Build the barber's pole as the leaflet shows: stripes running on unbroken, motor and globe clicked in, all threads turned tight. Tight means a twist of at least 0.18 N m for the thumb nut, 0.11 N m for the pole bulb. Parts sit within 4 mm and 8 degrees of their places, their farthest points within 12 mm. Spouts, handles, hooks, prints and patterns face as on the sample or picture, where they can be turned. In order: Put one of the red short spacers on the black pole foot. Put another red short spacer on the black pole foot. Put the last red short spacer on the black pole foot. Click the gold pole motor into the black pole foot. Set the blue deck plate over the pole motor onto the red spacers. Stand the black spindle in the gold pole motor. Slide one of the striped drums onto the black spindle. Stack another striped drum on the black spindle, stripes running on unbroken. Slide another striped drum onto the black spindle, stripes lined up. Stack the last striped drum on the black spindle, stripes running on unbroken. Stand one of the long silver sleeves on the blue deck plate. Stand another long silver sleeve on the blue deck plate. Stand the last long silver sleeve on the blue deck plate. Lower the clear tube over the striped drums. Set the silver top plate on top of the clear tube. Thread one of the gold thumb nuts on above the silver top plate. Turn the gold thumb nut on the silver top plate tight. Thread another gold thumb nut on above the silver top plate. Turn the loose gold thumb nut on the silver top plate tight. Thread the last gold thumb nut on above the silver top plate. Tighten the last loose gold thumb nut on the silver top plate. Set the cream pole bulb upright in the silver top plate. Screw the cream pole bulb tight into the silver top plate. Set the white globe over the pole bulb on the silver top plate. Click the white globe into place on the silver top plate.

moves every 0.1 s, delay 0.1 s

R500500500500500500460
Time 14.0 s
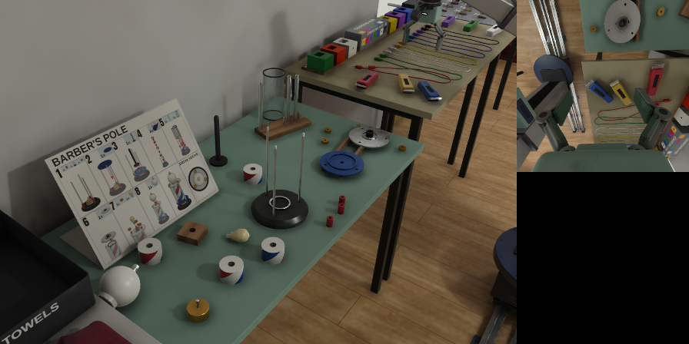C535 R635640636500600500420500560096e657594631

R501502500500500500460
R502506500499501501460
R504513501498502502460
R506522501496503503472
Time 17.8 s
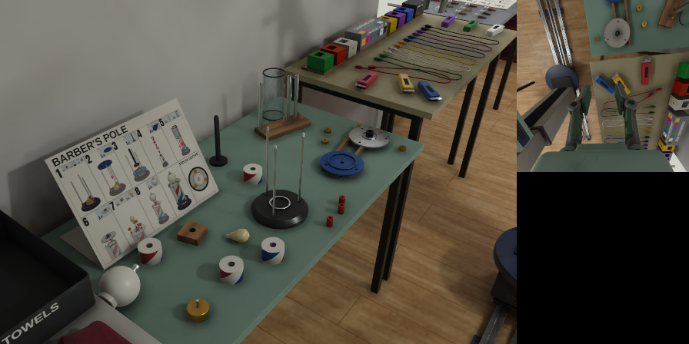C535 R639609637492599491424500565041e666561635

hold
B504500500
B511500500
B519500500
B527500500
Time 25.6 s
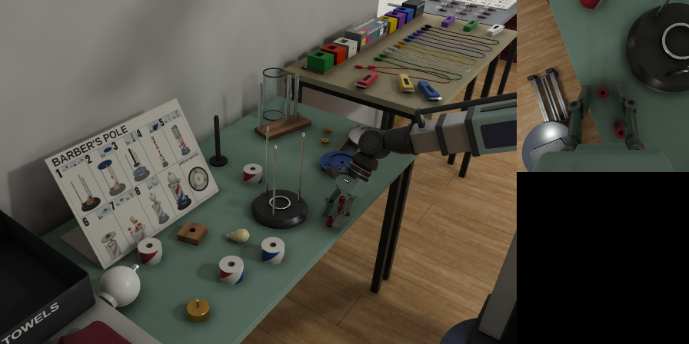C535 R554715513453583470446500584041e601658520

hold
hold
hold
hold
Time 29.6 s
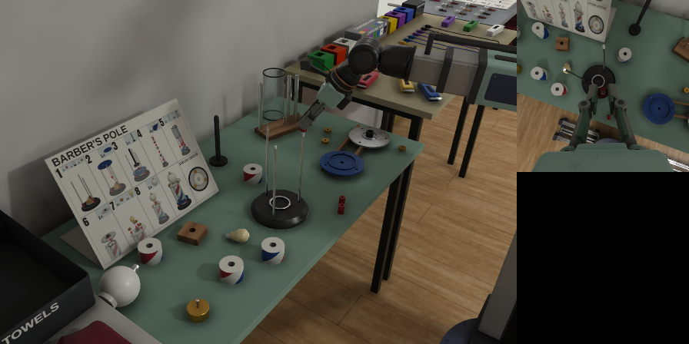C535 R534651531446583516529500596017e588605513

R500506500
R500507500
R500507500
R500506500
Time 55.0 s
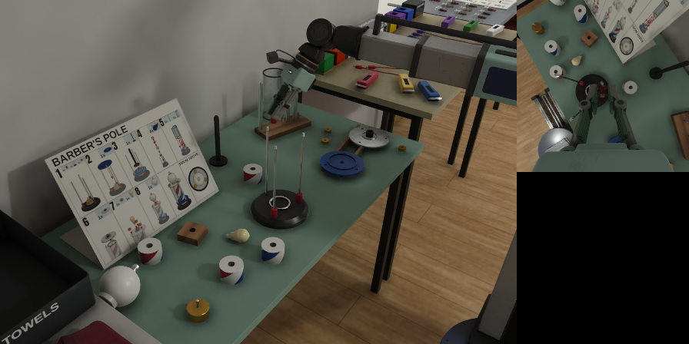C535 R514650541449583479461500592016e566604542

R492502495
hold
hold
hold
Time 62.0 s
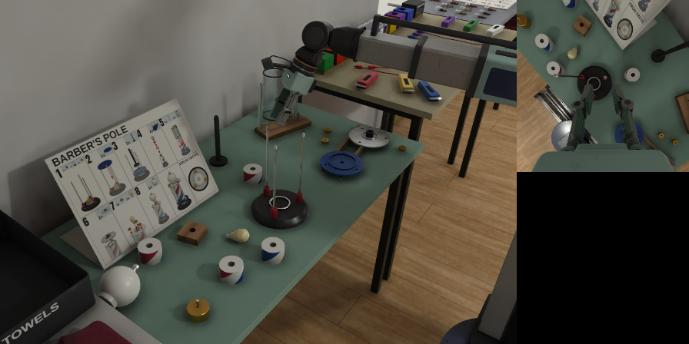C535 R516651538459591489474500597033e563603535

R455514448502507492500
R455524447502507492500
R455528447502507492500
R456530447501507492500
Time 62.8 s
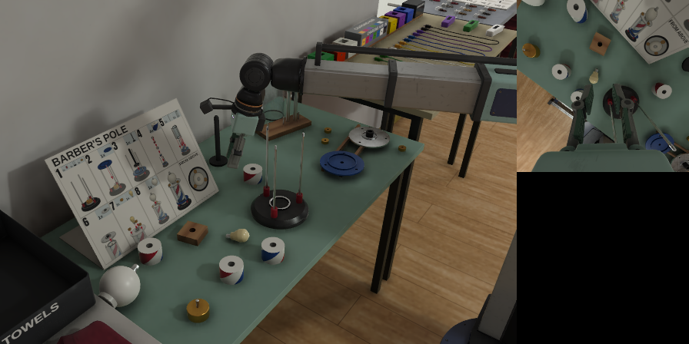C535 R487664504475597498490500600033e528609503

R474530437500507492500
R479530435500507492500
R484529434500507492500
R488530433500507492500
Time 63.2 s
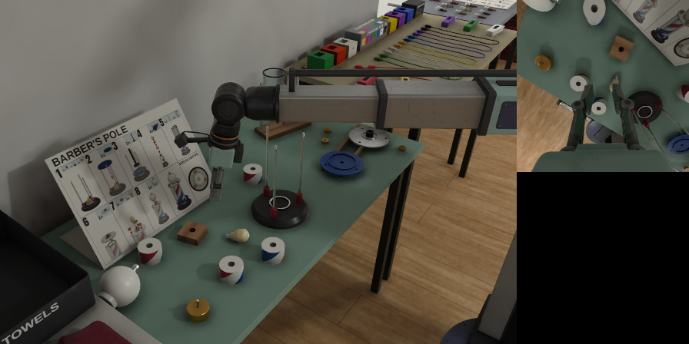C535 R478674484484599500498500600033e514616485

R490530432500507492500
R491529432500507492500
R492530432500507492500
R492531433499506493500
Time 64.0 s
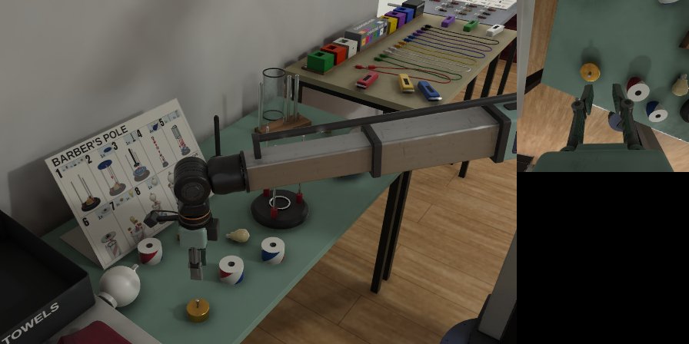C535 R471694442500600501512500599033e497633447

R498518484
hold
hold
hold
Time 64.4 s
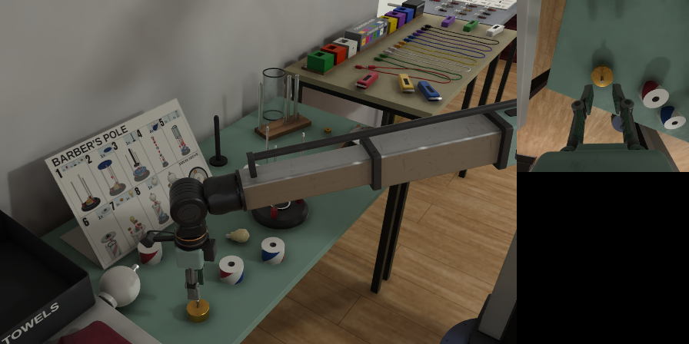C535 R470700437500600500513500599033e495639440

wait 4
R500504500
R500509500
R500518500
R500524500
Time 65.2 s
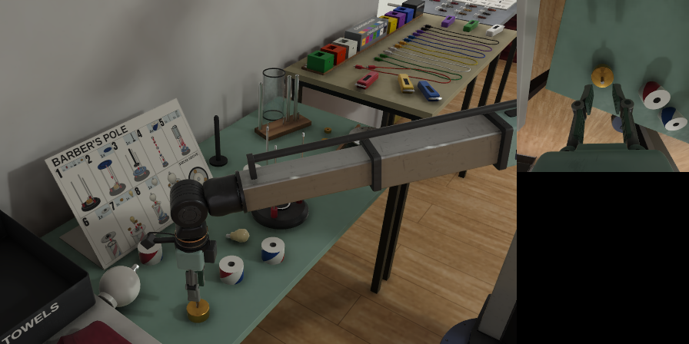C535 R471701437500600500513500599033e495640440

R500526500
R500524500
R500519500
R500514500
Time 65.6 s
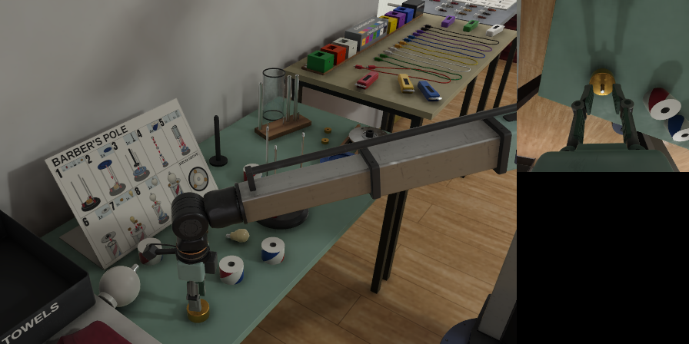C535 R470709437500600500513500599033e495647440

R500509500
hold
hold
hold
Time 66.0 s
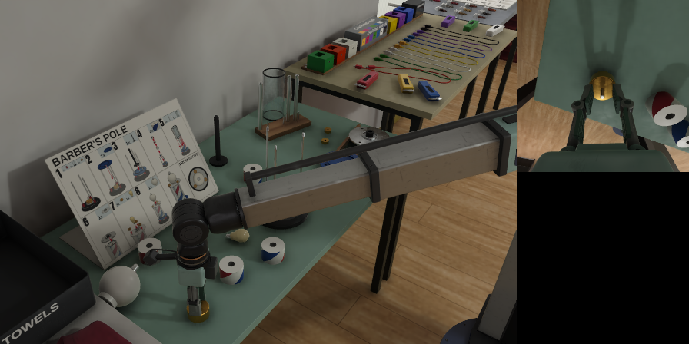C535 R470712437500600500513500599033e495651440

R500500500500500500468
hold
hold
hold
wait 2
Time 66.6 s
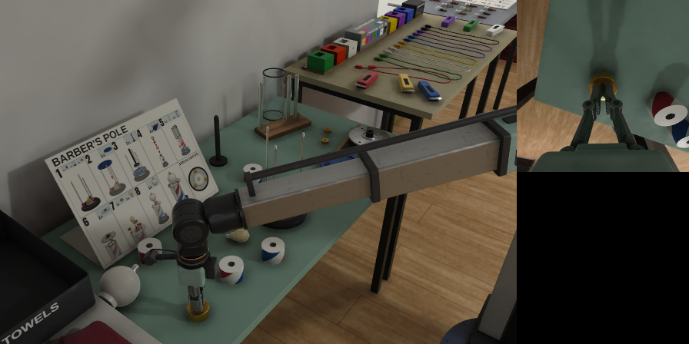C535 R470712437500600500513500599006e495651440

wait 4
R500499500
R500494500
R501486501
R503472506
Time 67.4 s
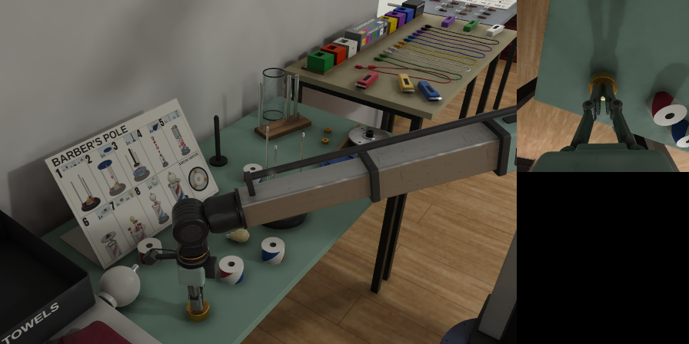C535 R470712437500600500513500599006e495650440

R507459513
R512448524
R517444534500501500500
R522447543
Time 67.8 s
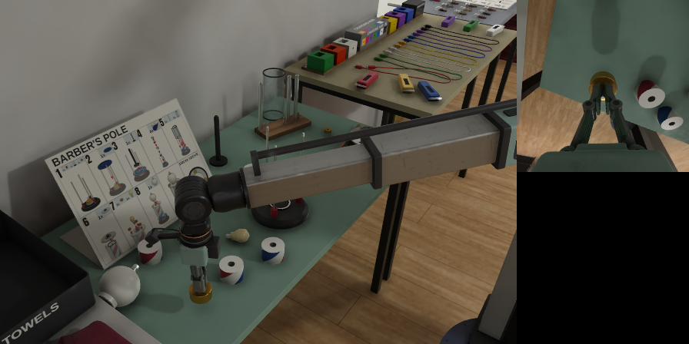C535 R473699441500600500512500599006e497640443

R525451549500502499500
R527456554
R528459556500502499500
R529460557500502500500
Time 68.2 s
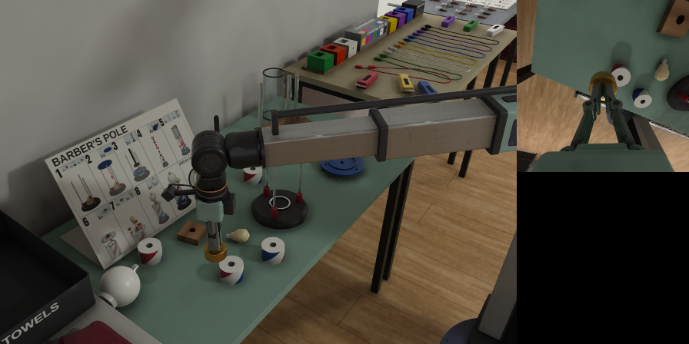C535 R481683457500600500514500599006e505626456

R529460557
R529459557501502500500
R529460557
R529460556501502500500
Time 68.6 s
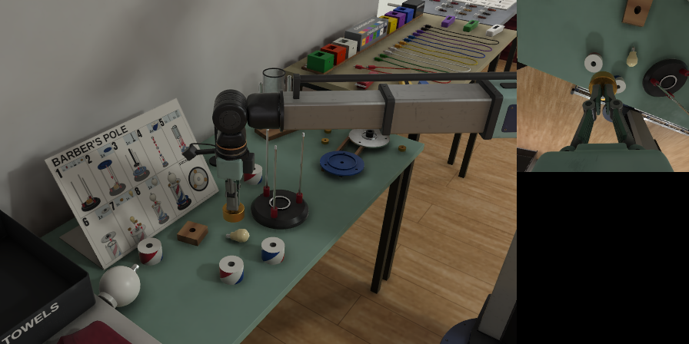C535 R491670475500600500516500599006e515614473

R529460556
R529460557500502500500
R529460557
R528460557500502500500
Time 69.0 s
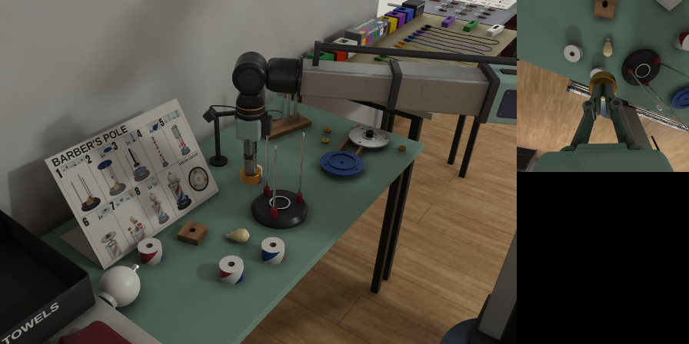C535 R501657493500600500518500598006e524603488

R529461557
R529462558
R530469558500502500500
R529488556
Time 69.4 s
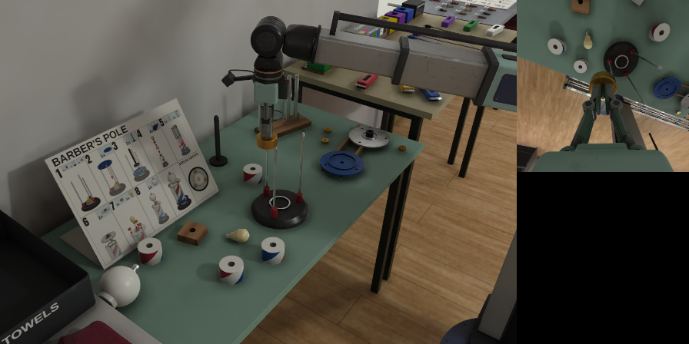C535 R510644512500600500520500598006e534592505

R526512551
R519539538501502499500
R511558523
R505570510
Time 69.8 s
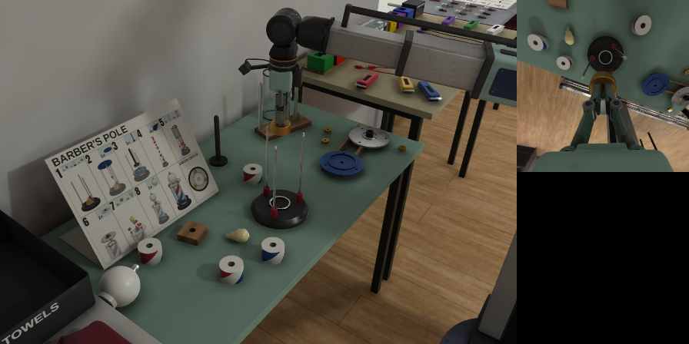C535 R519648527500600500522500598006e542592519

R502573503500501500500
R501571501
R500567500
R500564500
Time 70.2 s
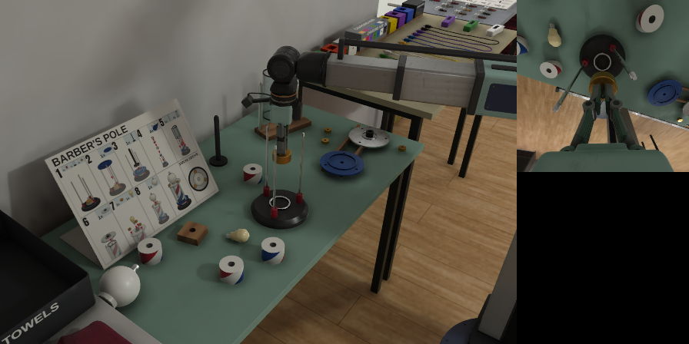C535 R520672529500600500523500597006e543612521

R500561500
R500559500
R500554500
R500544500
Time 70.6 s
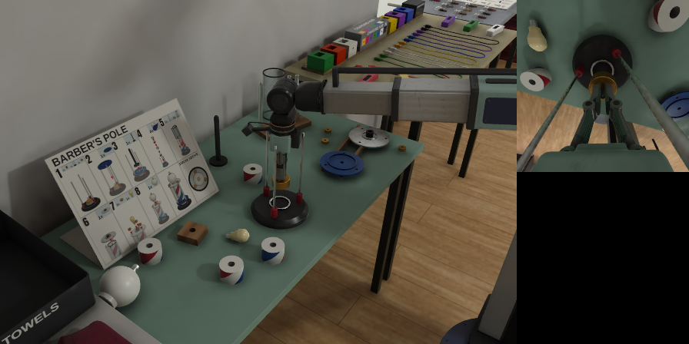C535 R520692529500600500523500597006e543630521

R501531500
R501517500
hold
hold
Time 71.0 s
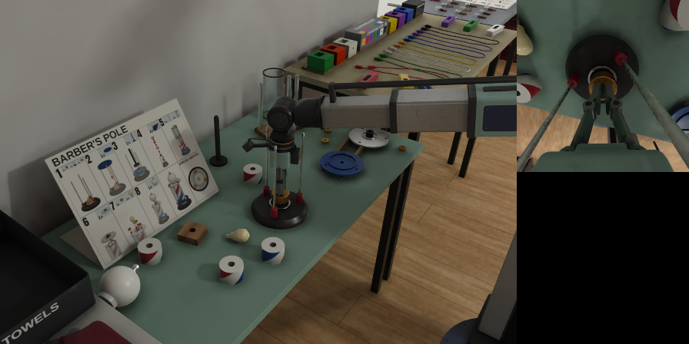C535 R520702529500600500523500597006e543640521

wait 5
R499501499
R499503499
R499505499
R499505499
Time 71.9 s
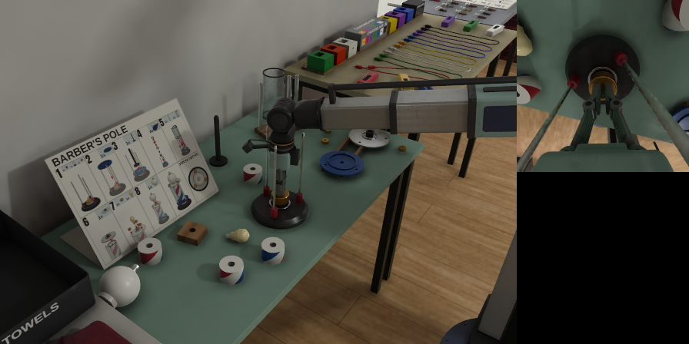C535 R519703529500600500523500597006e543641521

R499504499
R499503499
R500503500
R500504500
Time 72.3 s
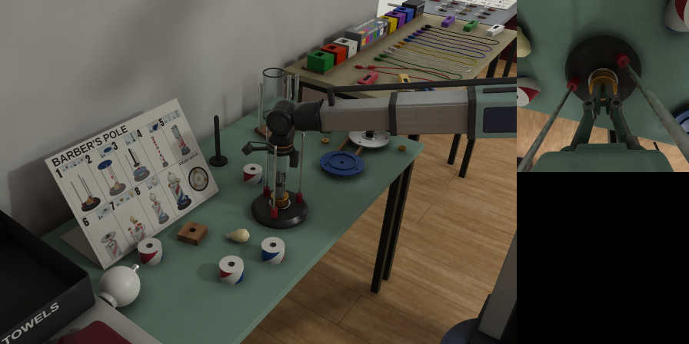C535 R519704528500600500523500597006e542642521

hold
R500503500
hold
hold
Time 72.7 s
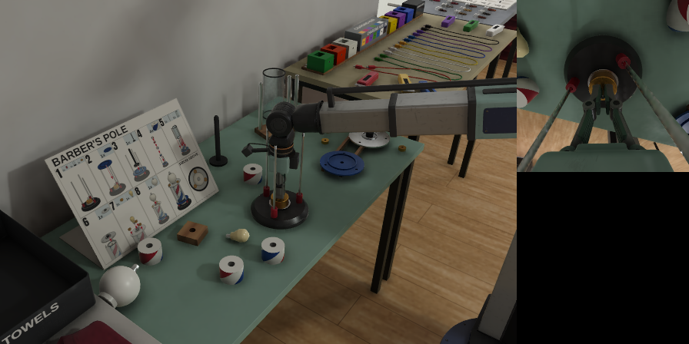C535 R519705528500600500523500597006e542643521

hold
R500503500
R500506500
R500509500
R500511500
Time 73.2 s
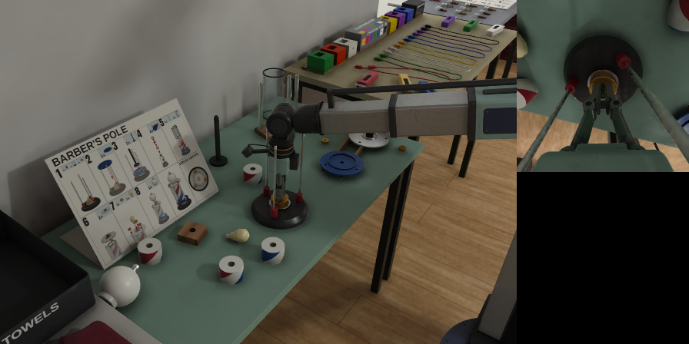C535 R519706528500600500523500597006e542644521

R500514500
R500517500
hold
hold
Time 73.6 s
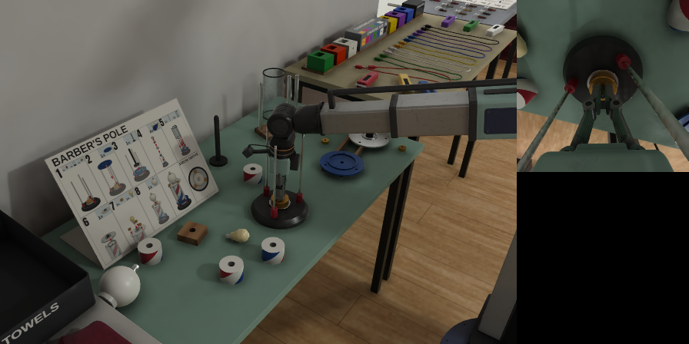C535 R519706528499600500523500597006e542645521

hold
hold
R499511500500500500500
R499506500
R499502500
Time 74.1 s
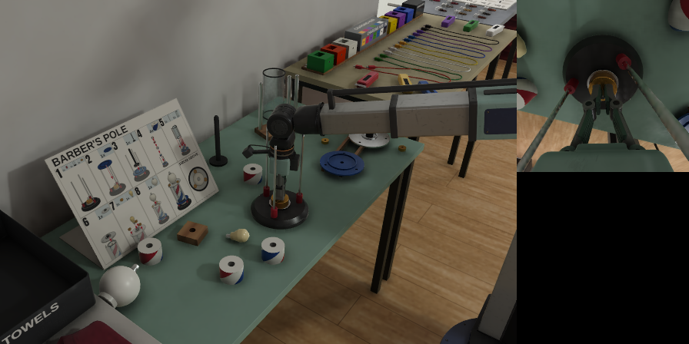C535 R519707528500600500523500597006e542645521

R499498500
R499497500
hold
hold
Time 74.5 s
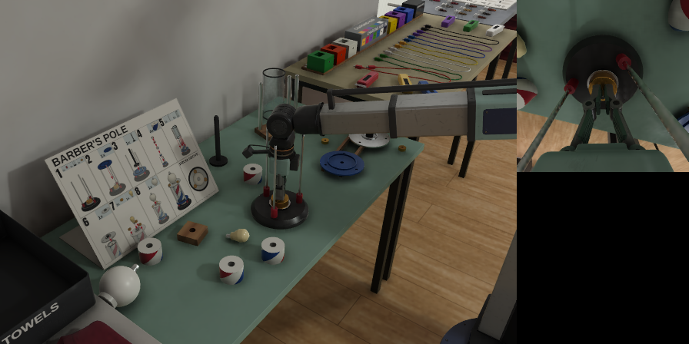C535 R519707528500600500523500597006e543645521

R499497500500500500540
hold
hold
hold
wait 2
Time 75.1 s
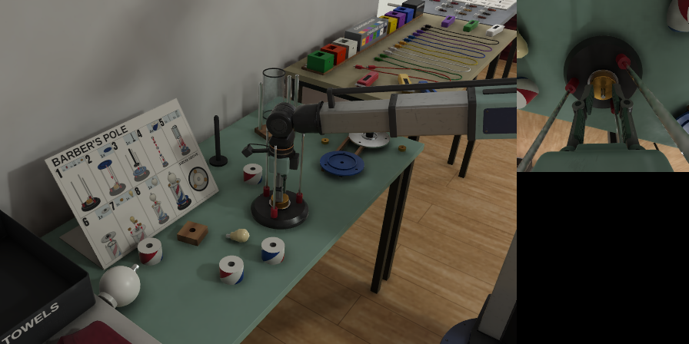C535 R519706528500600500523500597044e542644521

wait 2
R501500500
R501495500
R500488500
R500476500
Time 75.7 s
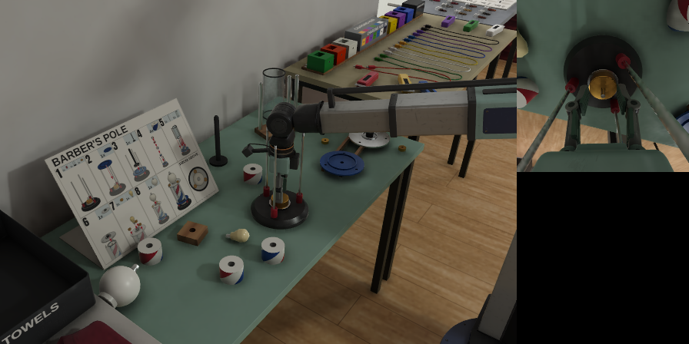C535 R519705528500600500523500597046e543644521

R500464500
R500450499
R500438500
R502433505
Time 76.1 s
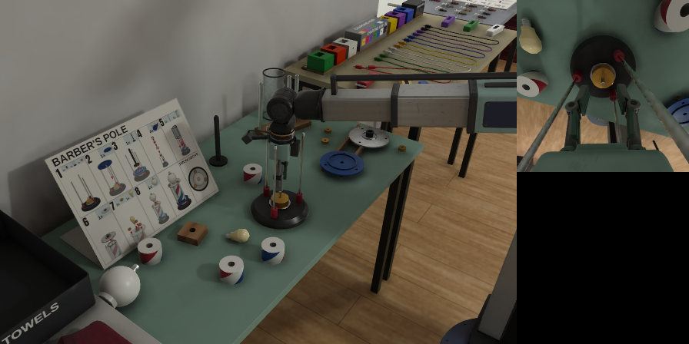C535 R519693528500600500523500597046e543635521

R505435514501500500500
R512454532502500499500
R518476549504501499500
R524500560505501498500
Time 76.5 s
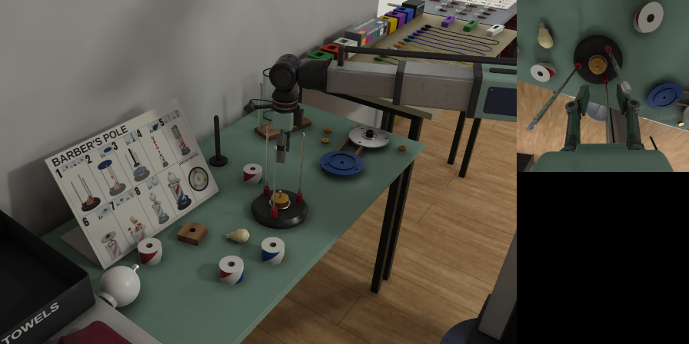C535 R521674534500600501523499597046e544617523

R528516562506501499500
R535524557506501499500
R542528551506501499500
R550528542506501498500
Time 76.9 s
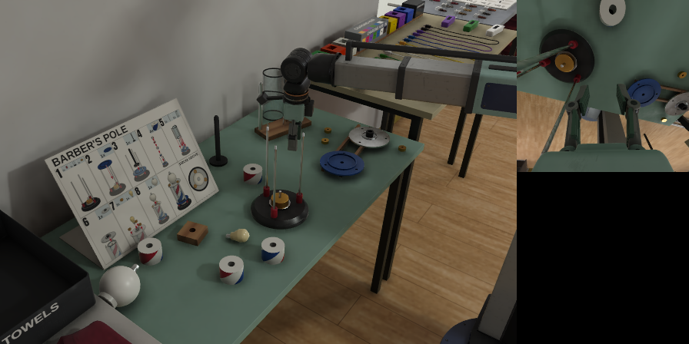C535 R531678553502600507524493597046e551619537

R557528533506501498500
R562528524506501498500
R564528518506501499500
R559528513505501499500
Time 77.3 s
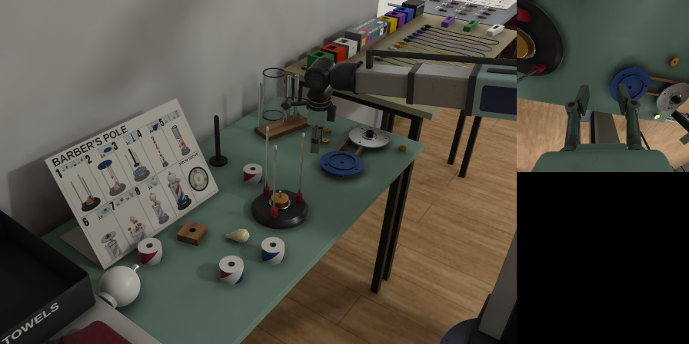C535 R550687563504599513525486596046e567627543

R550528510
R535525508
R522521506
R510513503
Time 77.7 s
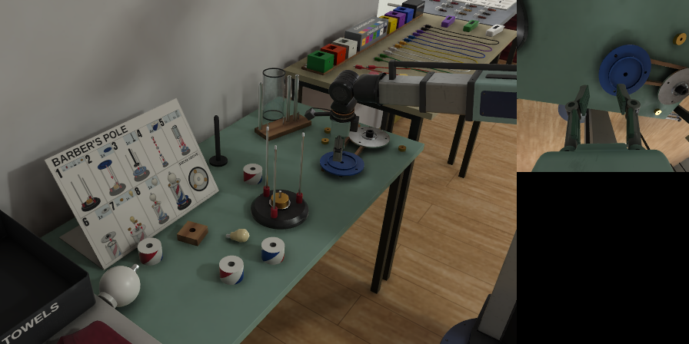C535 R565696566504599517526483595046e583635543

hold
hold
R500500500
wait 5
R500505501
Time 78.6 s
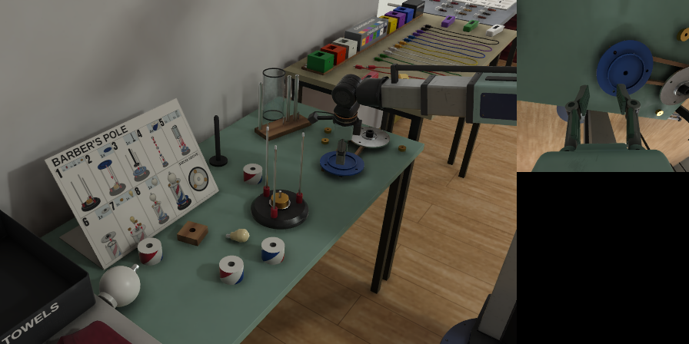C535 R567699567504598517526483595046e585638544

R500511502
R501521504
R501528505500501500500
R501529505
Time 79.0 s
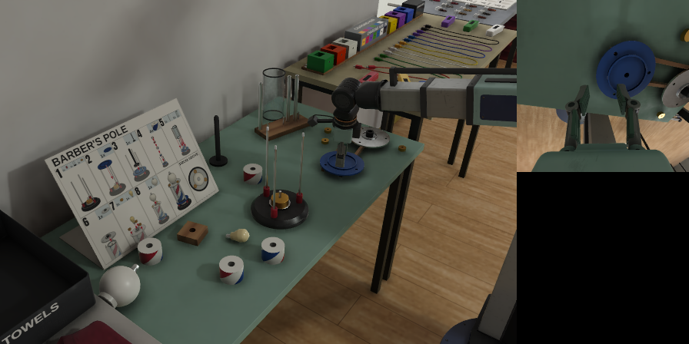C535 R567703568504598517526483595046e585640544

R501526504
R501519503
R501514502
R501511502
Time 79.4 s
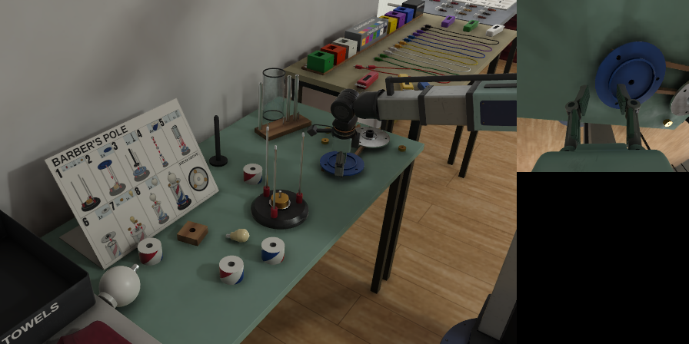C535 R568711569505598517526483595046e585647546

R501509502
hold
R500503501
hold
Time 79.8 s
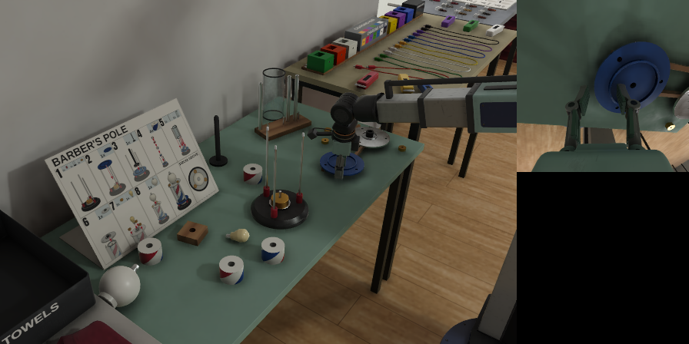C535 R568713570505598517526483595046e585650547

hold
hold
R500500500500500500473
hold
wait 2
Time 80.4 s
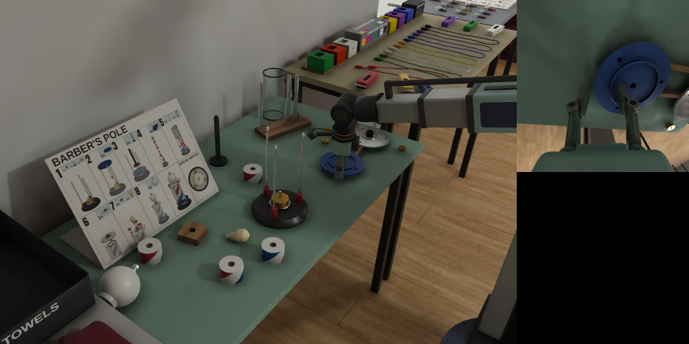C535 R568714570505598517526483595039e585650547

hold
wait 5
R500497500
R500491500
R500480500500499500500
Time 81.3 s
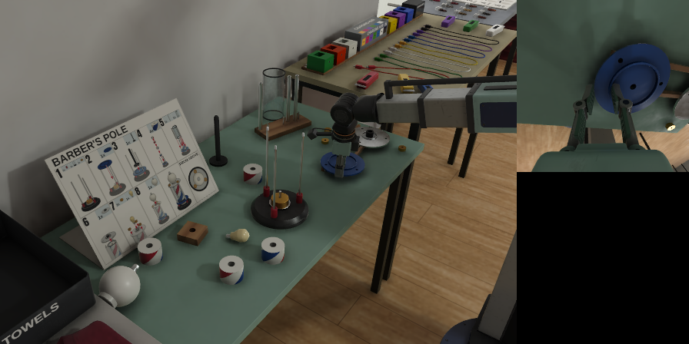C535 R568713570505598517526483595029e585650547

R500465500500497500500
R500451500500494500500
R500438500500488500500
R500432499500484500500
